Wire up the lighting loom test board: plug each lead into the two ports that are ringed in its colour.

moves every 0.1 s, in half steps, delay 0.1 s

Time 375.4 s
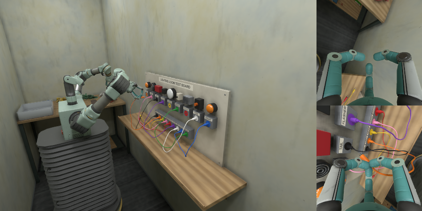C519 R463597577560578515424562481001t500493629i510503633m492503633e445556500 L378596696501581559501441581022t500519633i516490632m483490633e311568667

R465512613501474498500
R464516610501474498500
R467520610501476498500
R469522606502476501500
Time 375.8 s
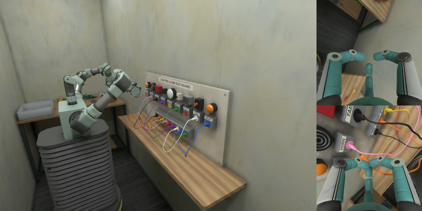C519 R458600595558578523428563471001t500493629i510503633m492503633e444557512 L378596696501581559501441581022t500519633i516490632m483490633e311568667

R480520601502480501500
R496518594503484499500
R514514578501490498500
R526510560501494498500
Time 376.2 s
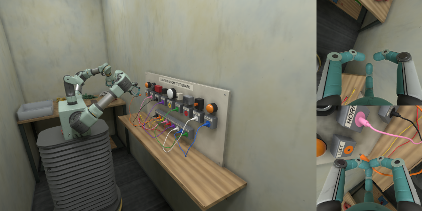C519 R455604616555578530432563462001t500493629i510503633m492503633e442563530 L378596696501581559501441581022t500519633i516490632m483490633e311568667

R530506537
R525502521
R517498507
R508498502
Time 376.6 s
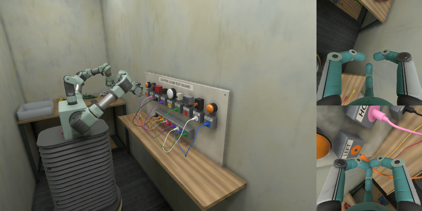C519 R460605621555578531432563462001t500493629i510503633m492503633e442565534 L378595696501581559501441581022t500519633i516490632m483490633e311568667

hold
hold
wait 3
R501496494
R499496493
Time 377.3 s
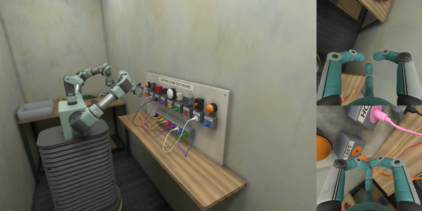C519 R461605622555578531432563462001t500493629i510503633m492503633e442566534 L378595696501581559501441581022t500519633i516490632m483490633e311568667

hold
hold
hold
R510496503
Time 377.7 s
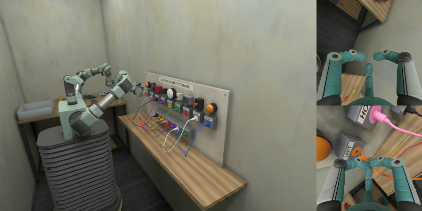C519 R461605621555578531432563462001t500493629i510503633m492503633e442565534 L378596696501581559501441581022t500519633i516490632m483490633e311568667

R518498508
R517502510
R510506510
R504508509
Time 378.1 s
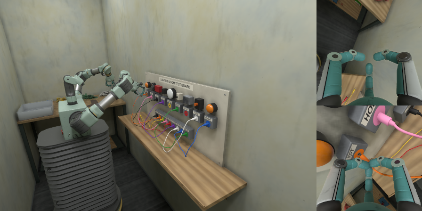C519 R463606623555578531432563462001t500493629i510503633m492503633e442567536 L378596696501581559501441581022t500519633i516490632m483490633e311568667

R502508508
R503506504
R506502501
R509496500
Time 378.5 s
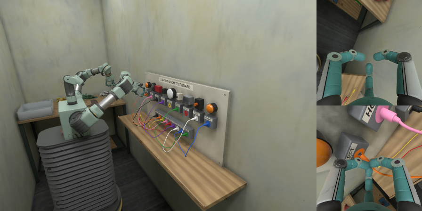C519 R464607625555578531432563462001t500493629i509503633m492503633e442568537 L378595696501581559501441581022t500519633i516490632m483490633e311568667

R512494500
Ri488495491
R508496498
hold
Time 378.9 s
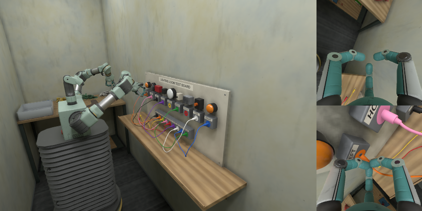C519 R464607625555578531432563462001t500493629i509504633m492504633e442568537 L378595696501581559501441581022t500519633i516490632m483490633e311568667

hold
hold
hold
R511496501505500491500
R516496504509500484500
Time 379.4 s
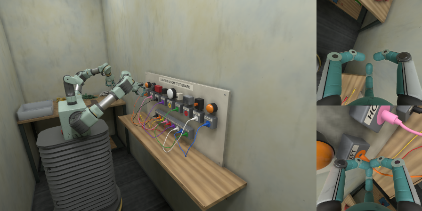C519 R465607625555577531433563462001t500494629i509504633m492504633e442568537 L378595696501581559501441581022t500519633i516490632m483490633e311568667

R521494507511500481500
R526494510510500485500
R526496510508500490500
Rt500503499
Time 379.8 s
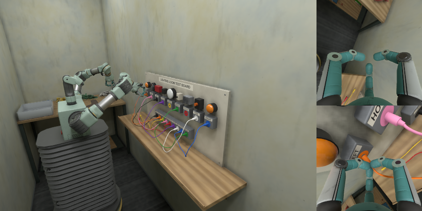C519 R466606626562570535439571465001t500494629i510505632m492505633e443568536 L378595696501581559501441581022t500519633i516490632m483490633e311568667

R507500499
R498502492
R496504491
hold
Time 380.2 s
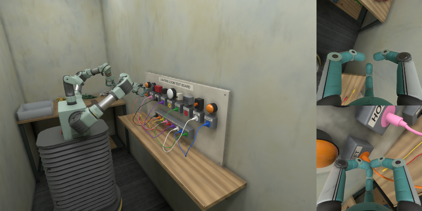C519 R466607626562570536439572466001t500494629i510505633m492504633e443568535 L379596697501581559502441581022t500519633i516490632m483490633e311568667

hold
hold
hold
hold
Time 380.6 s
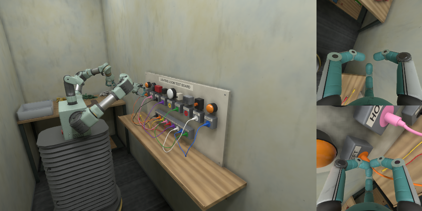C519 R466607625563569536440572466001t500493630i509504633m492504633e443568535 L378595696501581559501441581022t500519633i516490632m483490633e311568667

hold
Rt500502498i490496492m511495492 L495502497500496500500
Rt500496501i497500496m503499496 L489510496500492500500
R497496496t500490502i505504499m494504499 L480524496500486500500
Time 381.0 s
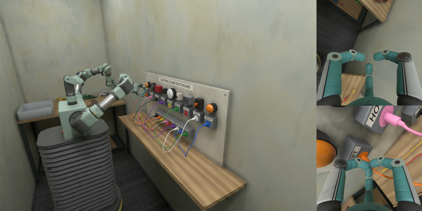C519 R466607625562569536440572466001t500493630i509504633m492503633e443568535 L378596696500581559500441581022t500519633i516490632m483490633e310568667

R494494494t500488503i507506500m492506500 L472538496500480500500
R489490491t500489503i508507501m491507500 L462552495500472500500
R483486489i505504501m494504501 L455564495500466500500
R476476482t500499500i502501500m498502500 L450570495500464500500
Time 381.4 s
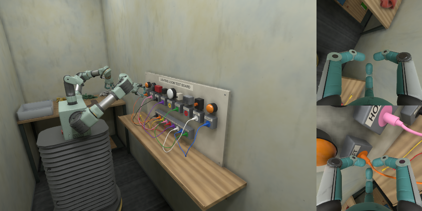C519 R464606625563569536440572466022t500480633i516510632m484509632e443567534 L372605696491581558487441580022t500519633i516490632m483490633e308571669

R470466476500502500500 L450570495500466500500
R471454461500504500500t500501500 L455562495500470500500
R478448444499510502500m500499500 L459552496502476501500
R494444424499516502500 L471536495502482501500
